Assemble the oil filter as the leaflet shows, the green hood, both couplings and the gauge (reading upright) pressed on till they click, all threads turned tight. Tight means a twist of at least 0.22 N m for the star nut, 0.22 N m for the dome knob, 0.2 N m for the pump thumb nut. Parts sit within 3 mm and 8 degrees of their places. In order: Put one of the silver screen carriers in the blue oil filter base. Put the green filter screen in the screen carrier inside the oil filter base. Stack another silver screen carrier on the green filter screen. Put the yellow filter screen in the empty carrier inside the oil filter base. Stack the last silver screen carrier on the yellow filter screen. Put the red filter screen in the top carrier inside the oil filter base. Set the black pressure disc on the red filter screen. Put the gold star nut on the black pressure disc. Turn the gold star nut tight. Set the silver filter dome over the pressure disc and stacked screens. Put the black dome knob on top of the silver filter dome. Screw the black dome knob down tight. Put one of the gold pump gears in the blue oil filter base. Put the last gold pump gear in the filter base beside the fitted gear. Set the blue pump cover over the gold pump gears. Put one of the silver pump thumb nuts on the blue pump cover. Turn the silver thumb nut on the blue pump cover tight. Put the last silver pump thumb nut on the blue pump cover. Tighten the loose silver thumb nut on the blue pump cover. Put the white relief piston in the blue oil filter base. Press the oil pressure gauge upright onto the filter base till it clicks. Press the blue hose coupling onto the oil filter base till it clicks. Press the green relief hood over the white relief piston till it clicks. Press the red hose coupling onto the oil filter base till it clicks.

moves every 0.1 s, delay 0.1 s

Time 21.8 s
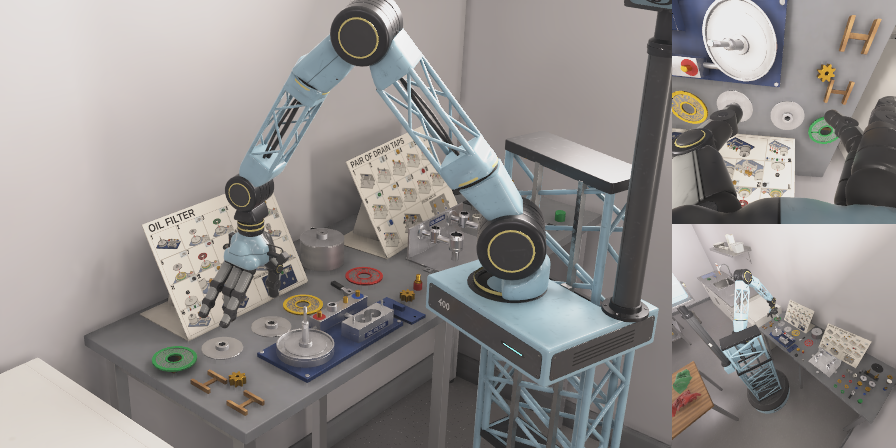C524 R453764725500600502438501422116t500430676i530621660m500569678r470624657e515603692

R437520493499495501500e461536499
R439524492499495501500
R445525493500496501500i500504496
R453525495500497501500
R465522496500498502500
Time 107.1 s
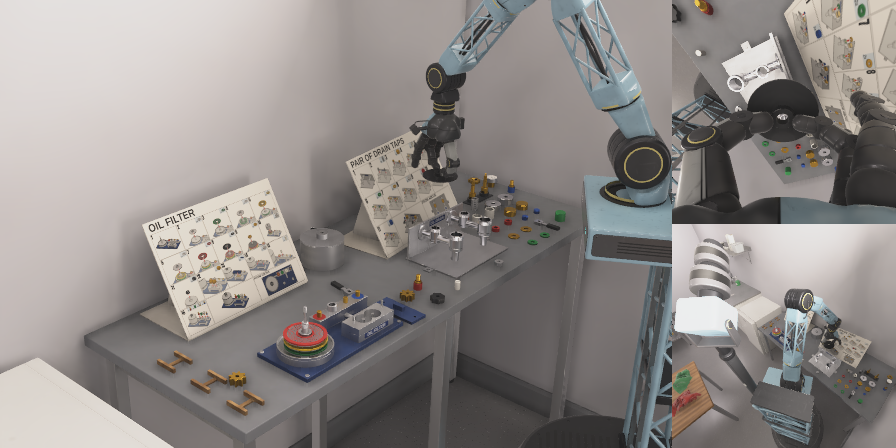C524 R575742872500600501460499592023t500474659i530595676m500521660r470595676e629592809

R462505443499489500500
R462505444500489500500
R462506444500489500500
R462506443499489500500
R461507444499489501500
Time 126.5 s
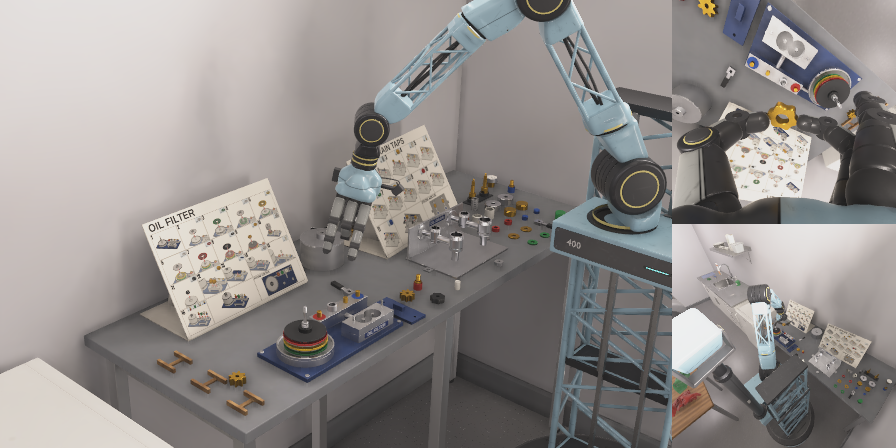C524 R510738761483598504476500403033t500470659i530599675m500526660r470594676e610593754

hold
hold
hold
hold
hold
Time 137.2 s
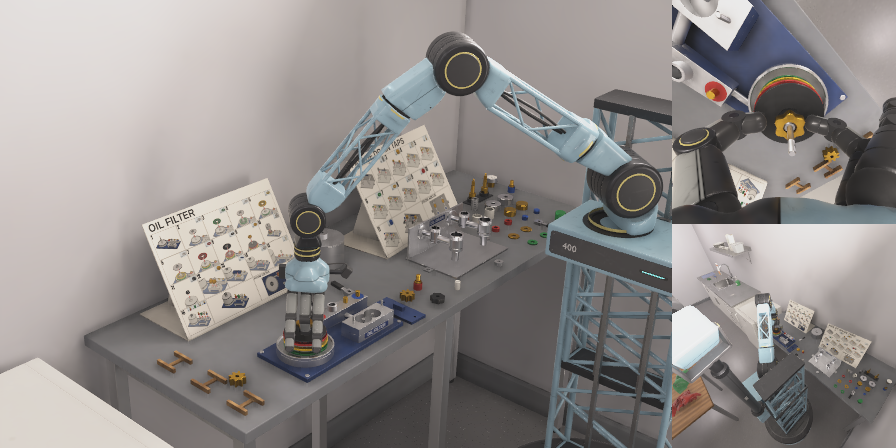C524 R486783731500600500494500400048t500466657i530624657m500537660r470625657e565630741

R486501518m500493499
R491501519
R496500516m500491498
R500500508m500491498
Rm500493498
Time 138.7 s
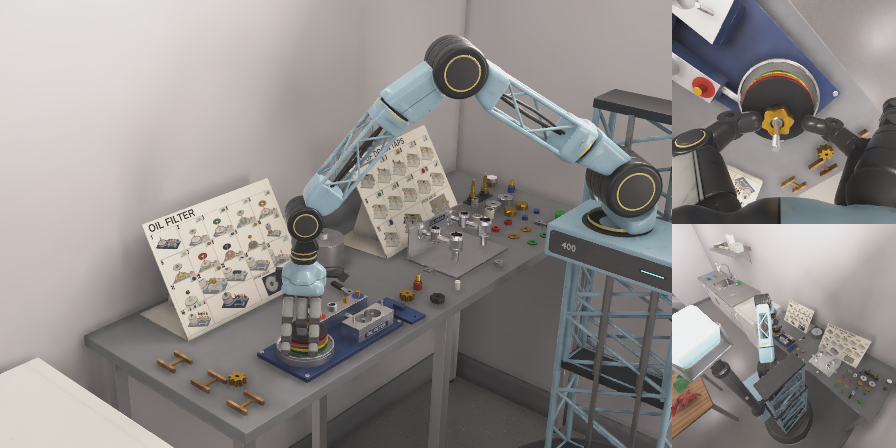C524 R486783727500600500493500400049t500461658i530624657m500533660r470625657e565631739

R515499481
R510500479t500507498
R504500497t500508498
R498500530
R492499544
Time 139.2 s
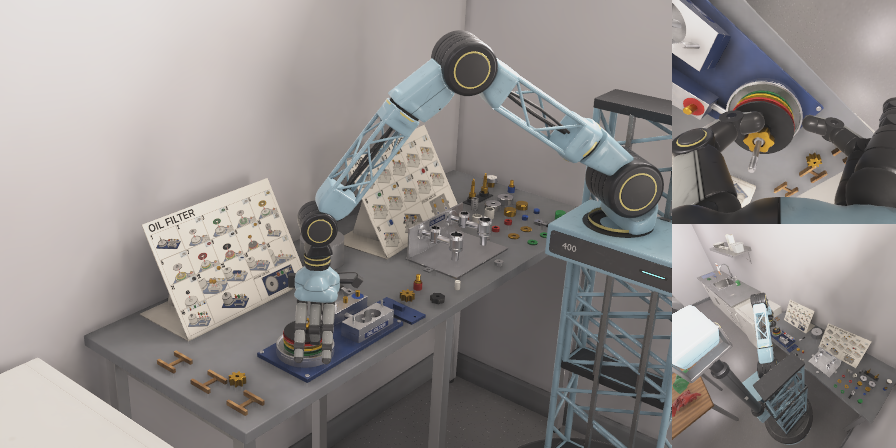C524 R492783722500600500493500400045t500465657i530624657m500533660r470625657e569628734

R486499529t500501500
R482500506t500498500
R478500500t500497501
R479501508
R481500514
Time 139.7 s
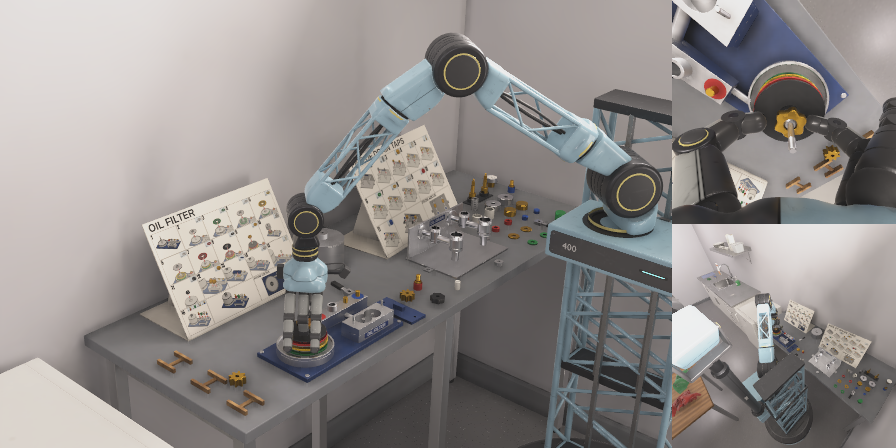C524 R485783732500600500494500400049t500465657i530624657m500538661r470625657e565630741

R486500518m500494499
R491500519m500492498
R496500502m500490498
R500500470m500491498
R506500457m500494498
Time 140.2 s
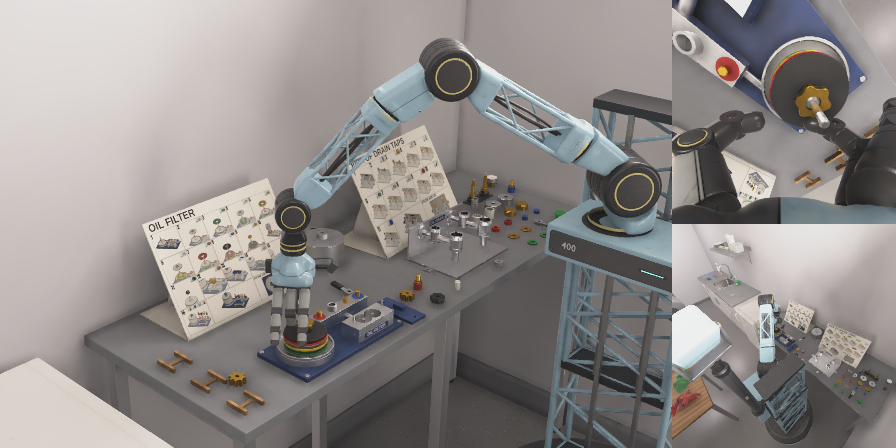C524 R479783736500600499493499400046t500464658i530624657m500533660r470625657e563634744

R513500472m500499500
R519500494m500503501
R523500498m500504501
R523500491
R521500484t500503499
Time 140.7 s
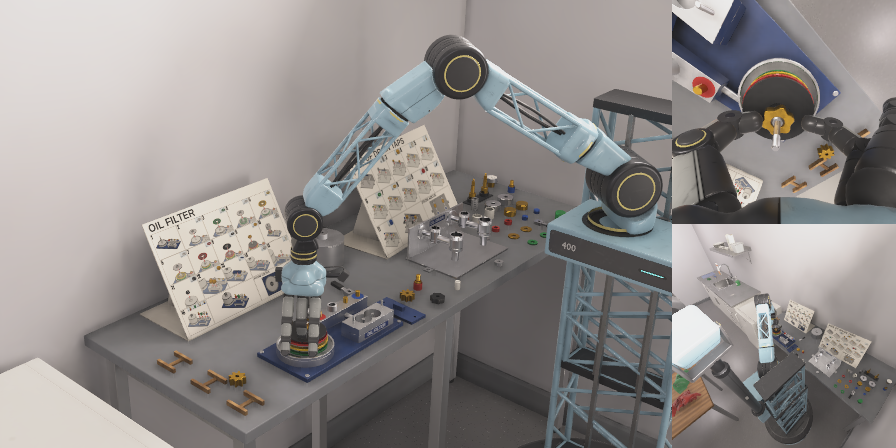C524 R486783727500600500493500400049t500461659i530624657m500533660r470625657e565631738

R516500480
R511500478t500507498
R504500497
R498499531t500507498
R492499545
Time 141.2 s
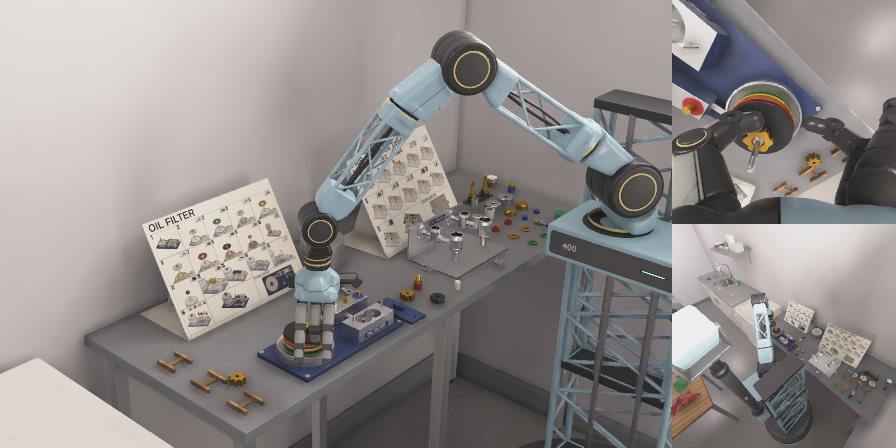C524 R492783722500600500493500400046t500464658i530624657m500534660r470625657e569628735

R486499529
R482501506t500498500
R478500501t500497501e492512497
R479500509
R481500514m500496500
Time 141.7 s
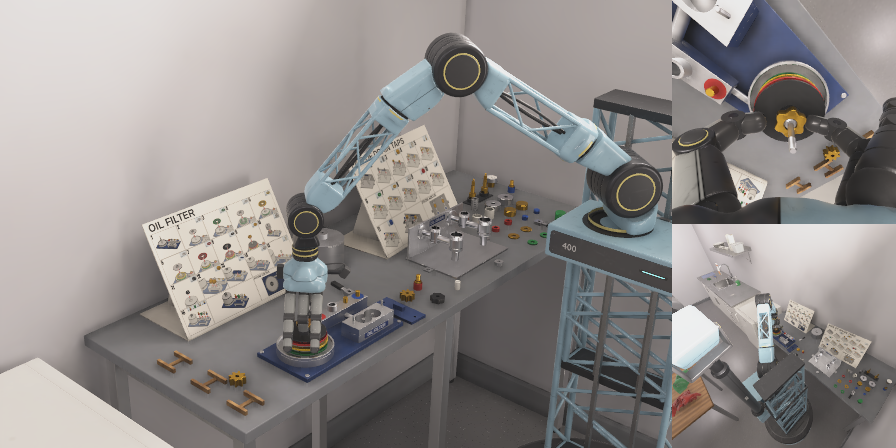C524 R484783732500600500494500400050t500465657i530624657m500538661r470625657e565630741

R486501518m500493499
R491501519
R496500502m500490498
R500500469m500491497
R506500456
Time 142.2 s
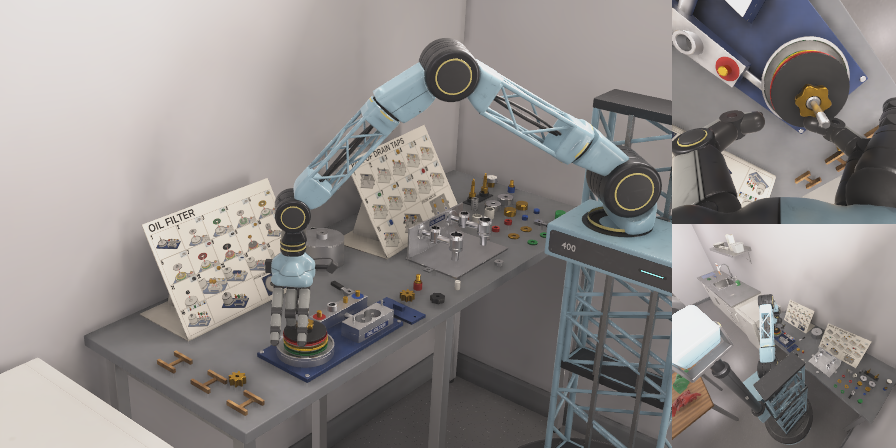C524 R479783737500600499493499400046t500464658i530624657m500533660r470625657e563634744

R513500471m500499499
R519500494m500503501
R524500499
R524499491m500504501
R522500484t500503499
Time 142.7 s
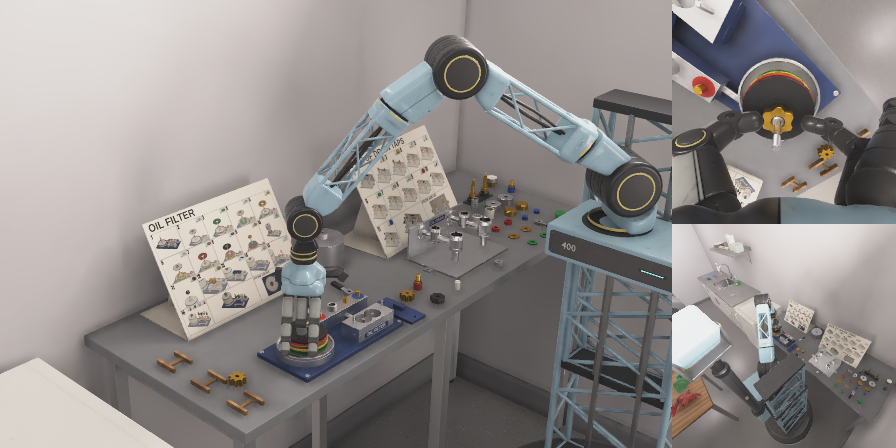C524 R486783727500600500493500400049t500460659i530624657m500532660r470625657e565631738

R516500480t500505498
R511500478t500507498
R507500493t500508498
R506499519
R496500532t500505499
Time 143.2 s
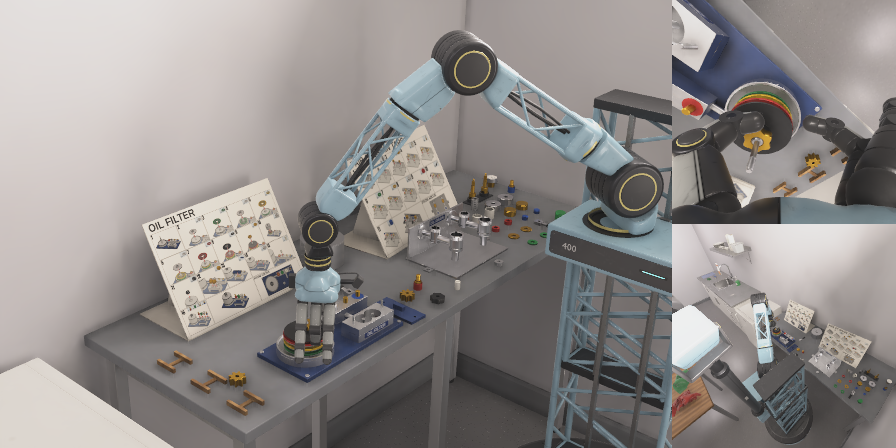C524 R493783721500600500493500400046t500465657i530624657m500534660r470625657e569627734

R478502523t500499500
R472504506t500498501
R482503500t500497501
hold
hold
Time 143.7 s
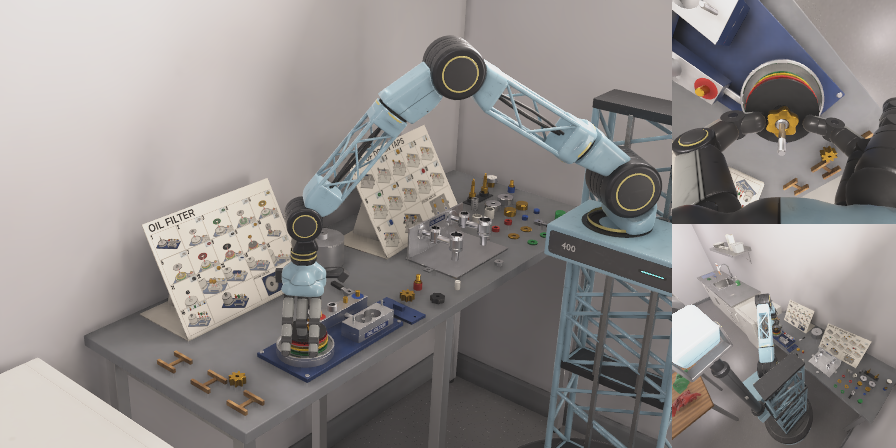C524 R485784729501600500493500400046t500465658i530624657m500534660r470625657e565631740

hold
hold
Rm500499500
Rt500503500m500495500
hold
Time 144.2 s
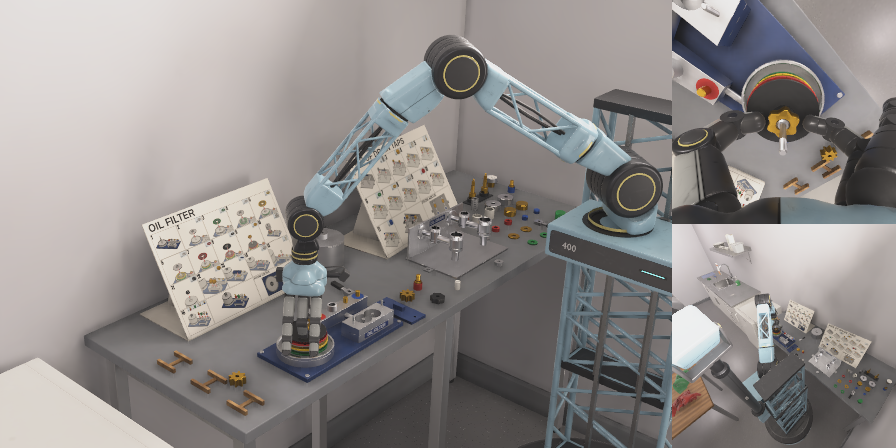C524 R485784729500600500493500400046t500464658i530624657m500534660r470625657e565631740

Rt500503500m500495500
Rt500505500m500495500
Rt500501500m500495500
Rt500503499m500496499r500499501
Rt500509496i500495505m500486494r500494505
Rt500516493i500493506m500477488r500493506
Rt500518492i500493506m500474486r500492506
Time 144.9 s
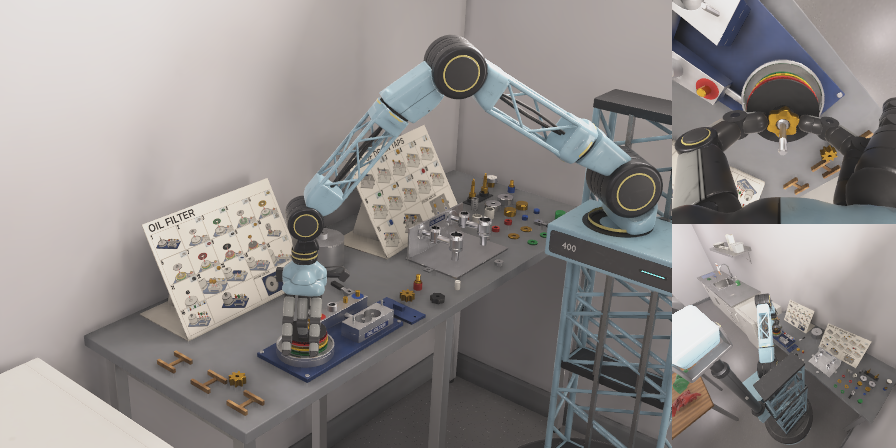C524 R485784729500600500493500400037t500468658i530624657m500528660r470624658e565631740

Rt500518492i500491507m500474486r500492506
Ri500493505m500474487r500492506
R500499500500502500500i500495503r500492505
R500499500500510500500i500498501r500492505
R500499500500519500500r500492505
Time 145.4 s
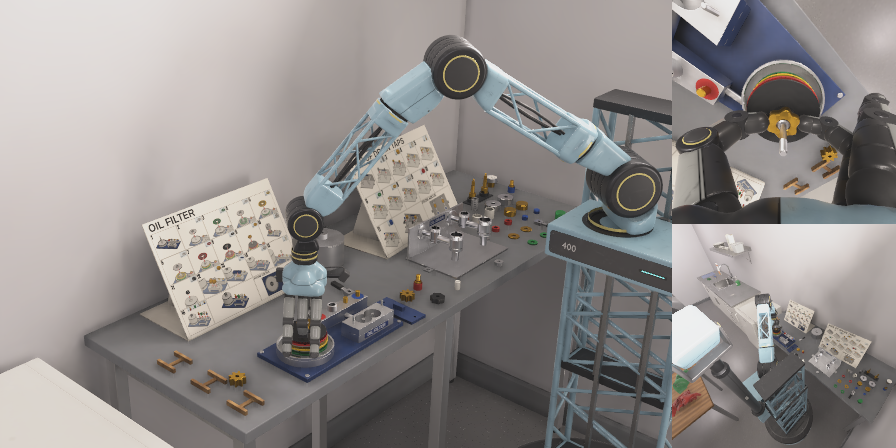C524 R485784729500600499493500400034t500469657i530607671m500527659r470612667e565631740

R500499500500524500500t500517493r500492505
R500499500500526500500r500492505
R500499500500526500500i500505497r500491504
R500499500501525500500e503501482
R500500500501525500500r500495502
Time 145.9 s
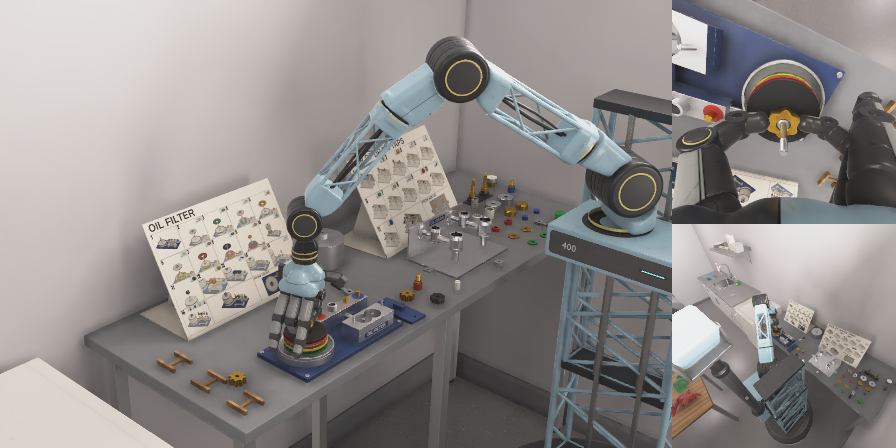C524 R485784729500600499455499411034t500469657i530603673m500527659r470600674e566631735

R500500500500524500500
R500499500500516500500
hold
hold
hold
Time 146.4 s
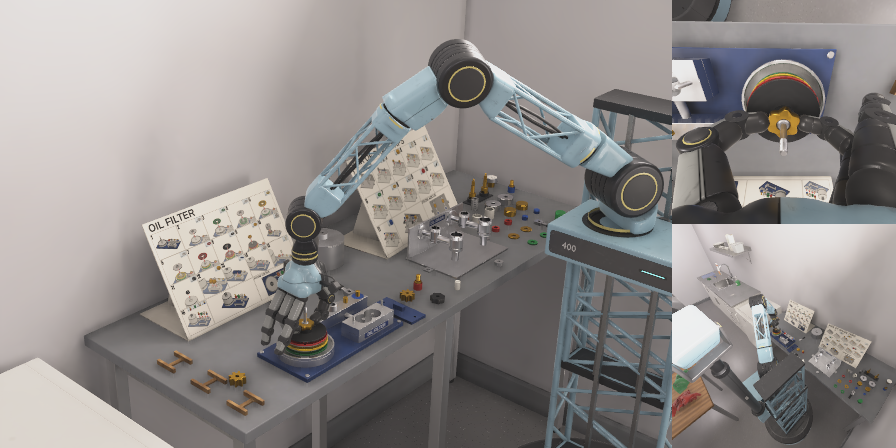C524 R485784729500600500430500429034t500469658i530608670m500527659r470595676e567632729

R500500500t500509496m500485494
R500501500t500499500m500499500
Rm500500501
Rm500501500
Rt500499500
R500499500m500500499
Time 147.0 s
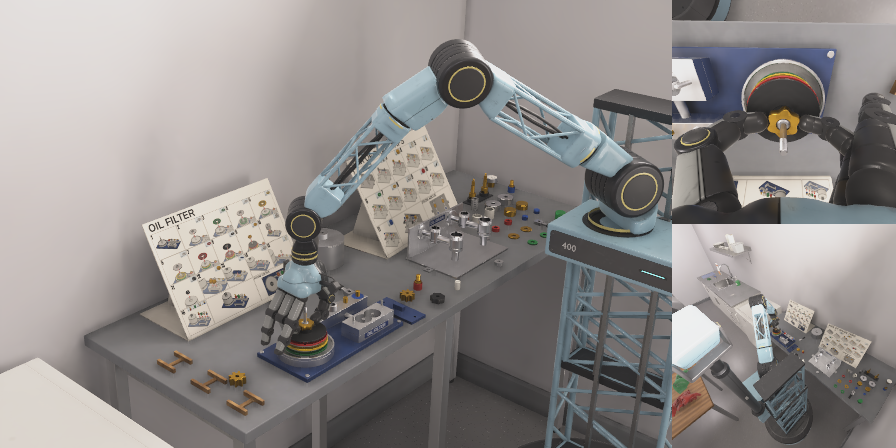C524 R485784729500600500430500429039t500468658i530608670m500529660r470595676e567632729

R500492500t500495500i500501499m500504499r500502499
R500483500t500495500i500508494m500505499r500515492
R501471500t500495500i500511492m500505500r500520489
R500464500t500499500i500511492r500518490
R500466500i500507495m500501501r500515490
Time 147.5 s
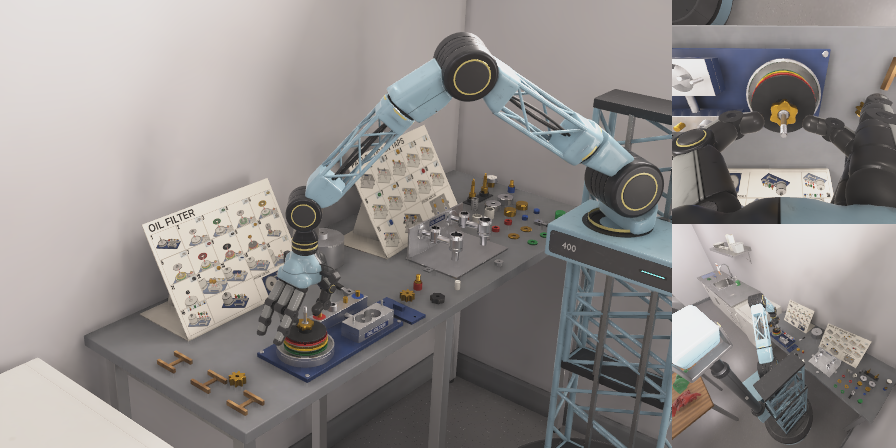C524 R485776729499600500429499429048t500463658i530613667m500534659r470610668e569628729

R500474502i500505496r500511491
R502482510500502500500i500505495r500508493
R503485522500504500500i500506495m500499500
R508487538500508500500i500505496
R512487551500511499500
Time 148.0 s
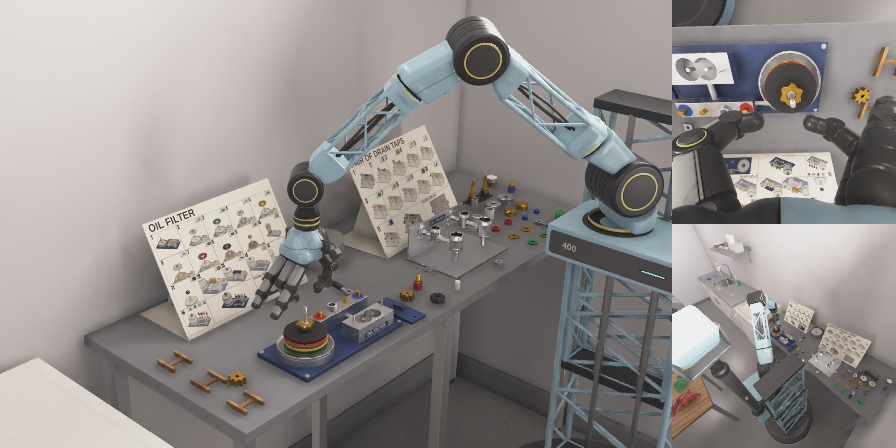C524 R486764735499600500427499432048t500463658i530620662m500534660r470623658e575621732

R516488560500513499500i500504496r500501499
R519489563500515500500e509486523
R521491563500517500500e509487521
R522492563500518500500i500505496
R523494562500518499500i500503497
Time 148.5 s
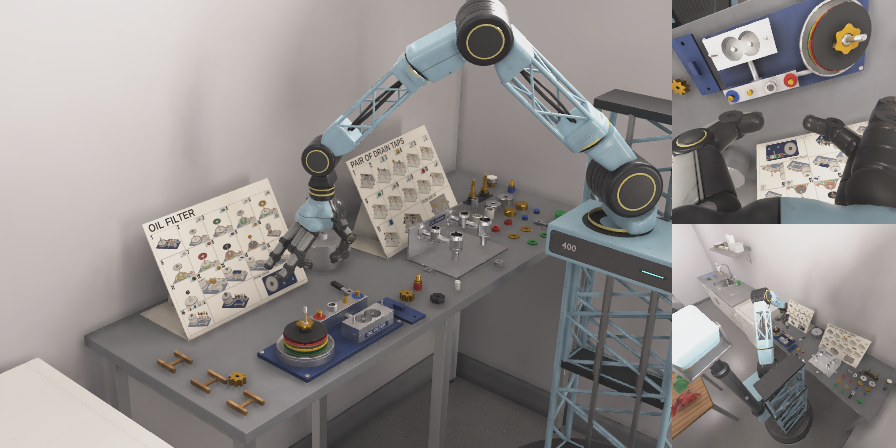C524 R495759766499600500412499453048t500463658i530621660m500534660r470624657e579613744

R525495563500518499500i500504496
R525496562500518499500i500501499
R525497562501518500500
R524498562501517500500
R522499563500516500500
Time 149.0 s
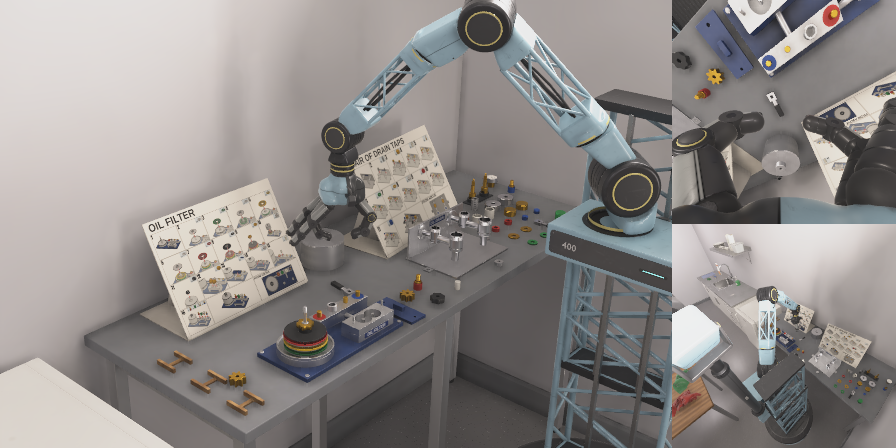C524 R508757798499600500401499484048t500463658i530625657m500534660r470625657e583609756

R518501564500515500500
R513503566500514499500
R504506565501510499500e487517528
R494510564501506500500e482524530
R480514559
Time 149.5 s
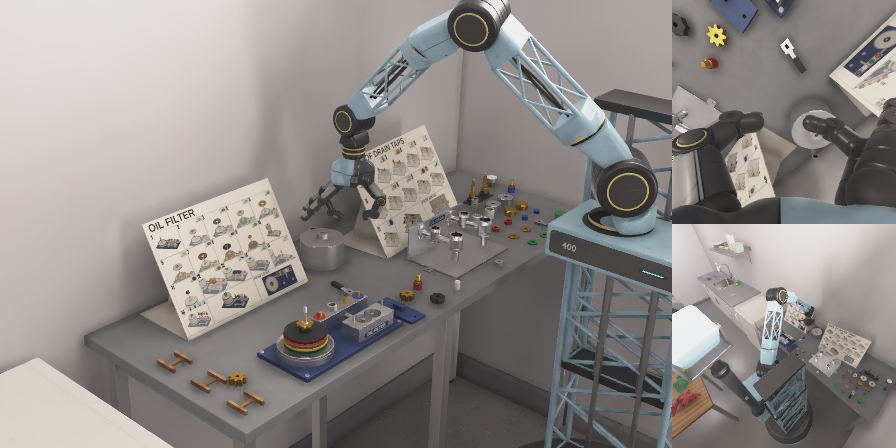C524 R514758831500600500400500507048t500463658i530625657m500534660r470625657e581612771

R468517552500501500500
R462518541
R462517530
R469515519
R478513511
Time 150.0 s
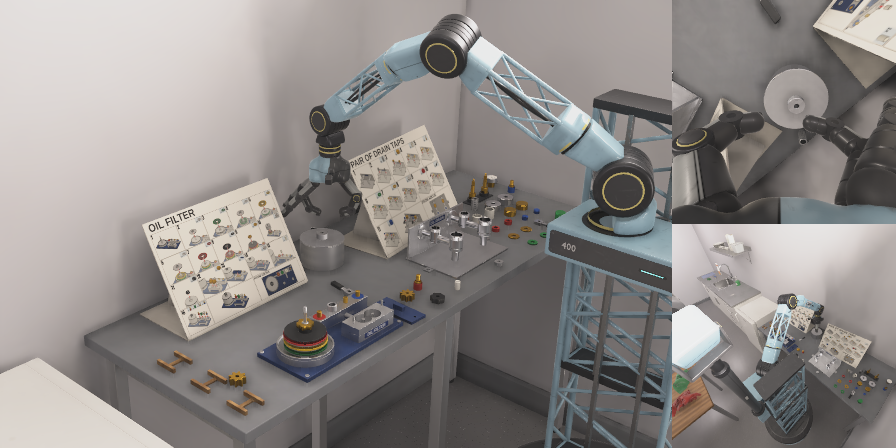C524 R498766854501600499400501509048t500463658i530625657m500534660r470625657e568632786

R488513504
R495512501
R500508500
R500503500
hold
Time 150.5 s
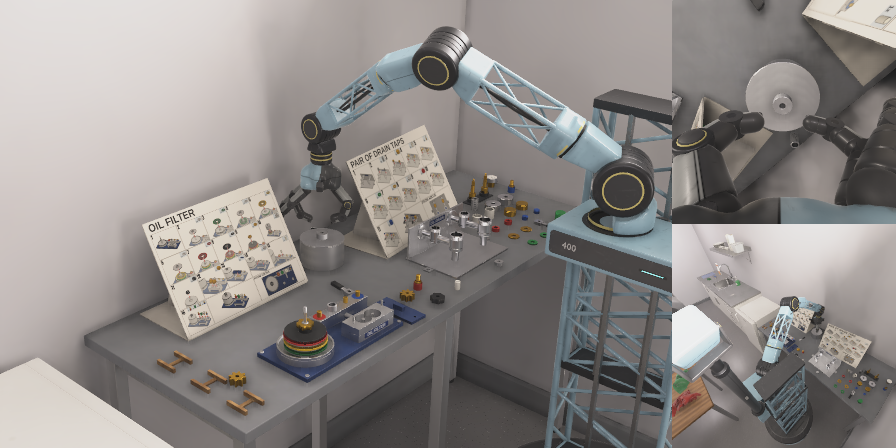C524 R493772856500600500400500509048t500463658i530625657m500534660r470625657e564640790

hold
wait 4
R500499499
hold
hold
hold
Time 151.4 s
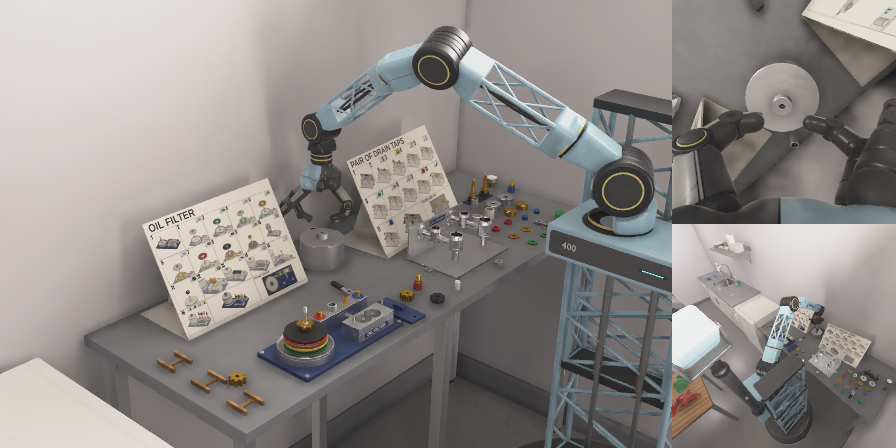C524 R493772855500600500400500509048t500463658i530625657m500534660r470625657e564639789

R501510500t500501500m500498500
R501519500t500501501m500497499r500499501
R501525499t500505499i500495504m500492497r500495504
R500522500t500500501i500500499m500499500r500501500
R501517499t500503499i500498502m500495499r500498502
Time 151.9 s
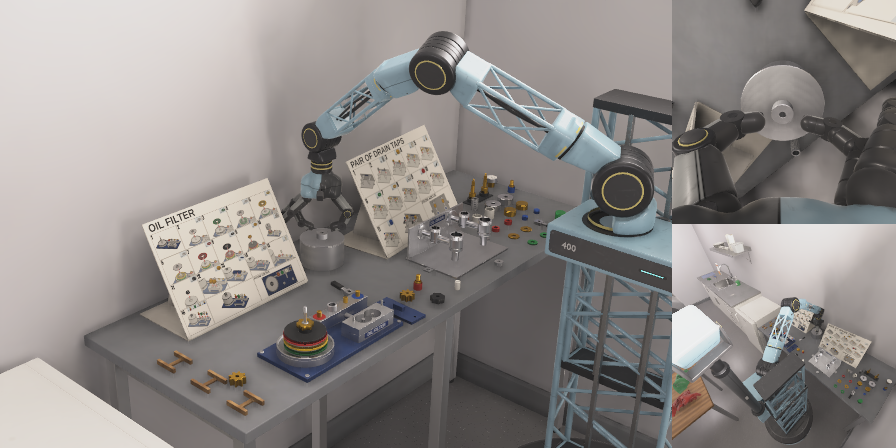C524 R494780855500600500400500509041t500465658i530623659m500529659r470622659e563643791

R500512500t500499500i500503498m500504501r500503498
Rm500503501
R500502500
hold
hold
Rt500505500m500497500
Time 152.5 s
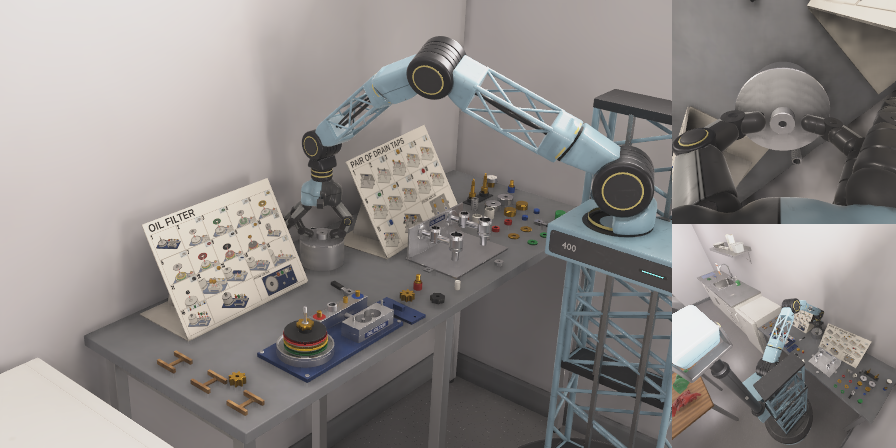C524 R494784855500600500400500509044t500465658i530624658m500532660r470625657e562646792

Rt500507500m500495500
hold
Rm500495500
Rt500503500m500495500
Rt500498500m500495500
Rm500495500
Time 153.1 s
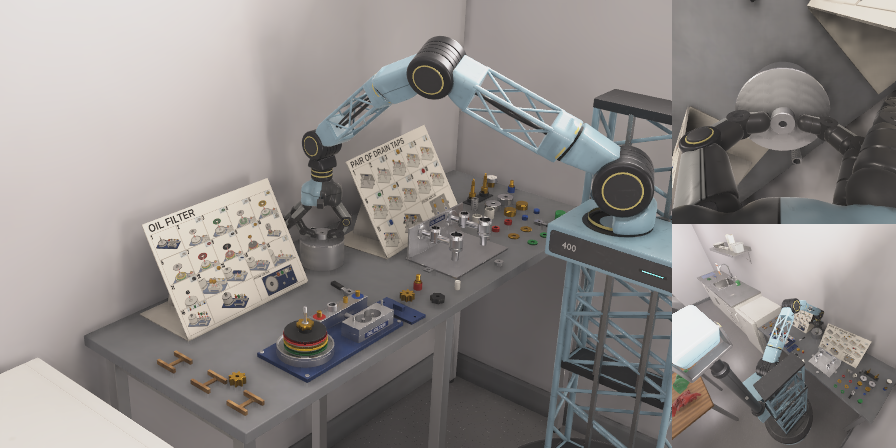C524 R494784855500600500400500509031t500471658i530624658m500526660r470625657e562646792

Rm500495500
Rt500502499m500497498r500499501
Rt500507497i500497502m500491495r500496503
Rt500512495i500493506m500485491r500492506
Rt500512495i500490508m500483491r500492507
Rt500512496i500492506m500482492r500492506
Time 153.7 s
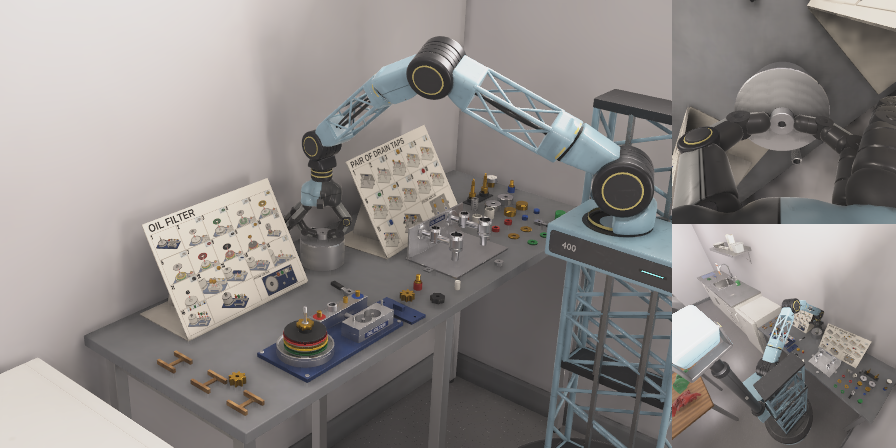C524 R494784855500600500400500509026t500472657i530619662m500521659r470621660e562646792

Ri500494504r500492506
Ri500497502r500491506
hold
R500495500i500502499r500501499
R500488500
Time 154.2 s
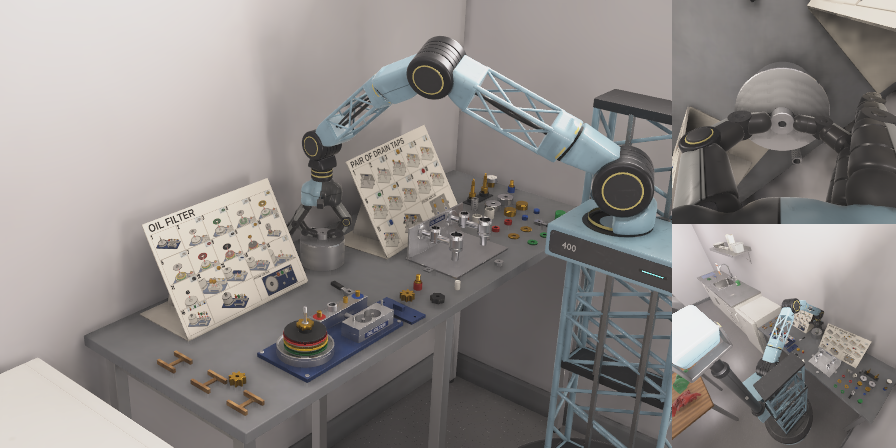C524 R494784855500600500400500509025t500473657i530606672m500521659r470604673e562646792

R505480496
R513474489
R523468477e515464478
R532466466500499500500
R537466456500497500500
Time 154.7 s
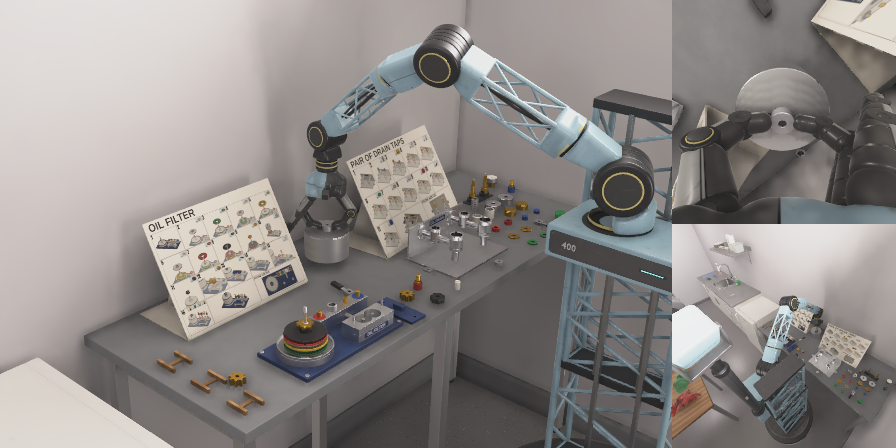C524 R498775851499600500400499508025t500473658i530608670m500521660r470602674e566636787

R537468451500494499500
R532469447500491499500
R524471443500490499500
R514473439499490498500
R502476437499489498500
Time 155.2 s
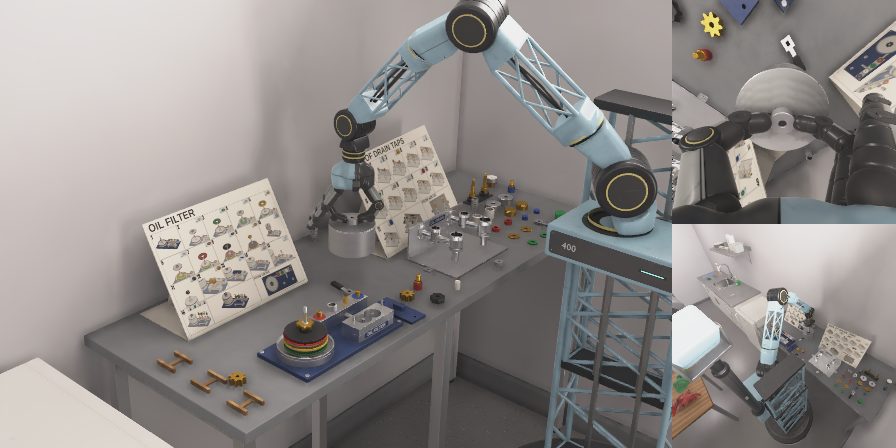C524 R515759826498600501400498497025t500473658i530608670m500521660r470602674e582612771

R489479436500488499500
R480481437500488499500
R473484438500488499500
R469487440500487499500
R468489440499487500500e494505474
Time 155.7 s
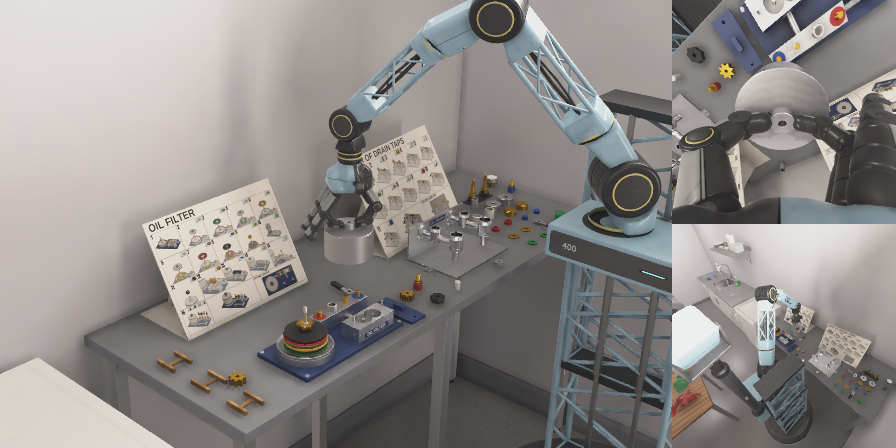C524 R509749794499600501403500477025t500473658i530608670m500521660r470602674e589604755

R468490440499488500500e492507475
R470491439500488500500
R472493438500488500500
R476494437500489500500
R480495436499490500500
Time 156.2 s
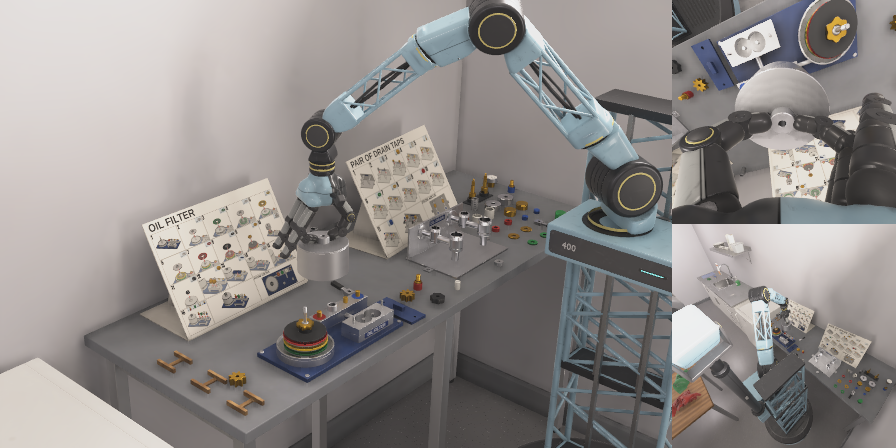C524 R493745763500600501410500456025t500473658i530608670m500521660r470602674e585608742

R484496439499492501500
R489498446499493501500
R493501457500495500500
R495503469500497500500
R498509481
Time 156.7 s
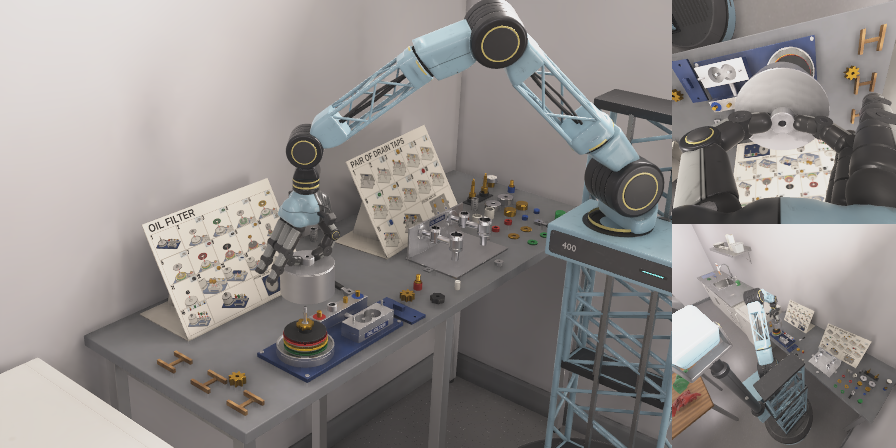C524 R486744734500600500417500444025t500473658i530608670m500521660r470602674e583612731

R500518493499499501500
R501529499
R500538501
R500538501500500500500
R501530500
